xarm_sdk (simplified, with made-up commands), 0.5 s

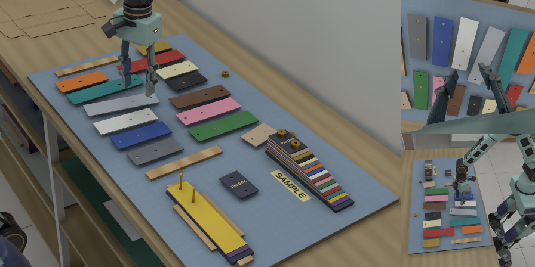R 459 -13 104, 0 0 -100, -44 90 0, 55. Base. Camera -142 -1113 894, 47 65 -60, 83 -55 5
arm.set_servo_cartesian([458.9, -13.3, 104.4, -179.8, 0.0, -154.0])
arm.set_gripper_position(340)
base.move(0.0, 0.0, 0.0)

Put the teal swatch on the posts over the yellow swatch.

arm.set_servo_cartesian([480.2, 105.1, 78.5, -180.3, -0.1, -176.3])
base.move(-0.1, -0.1, 0.0)
